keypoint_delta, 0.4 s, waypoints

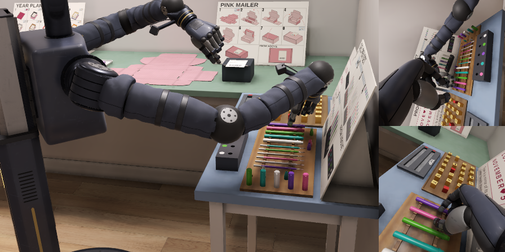R 284 564 1325, -30 95 8, 26 0 97, 7, tips 15 31 125, 15 61 125, 6 44 75, -10 40 66, -21 39 59. L 62 388 1411, 49 87 -1, -41 23 88, 9, tips 15 -30 124, 15 -63 125, 6 -44 74, -10 -40 66, -21 -39 60. Base. Camera 615, -2 39 92, 100 5 0

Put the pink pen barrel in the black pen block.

R499520496t500500500i500501500m500500500r500500500l499500501 L500500499500500500500500500t500500500i500499500m500500500r500500499l501500499 B500500500
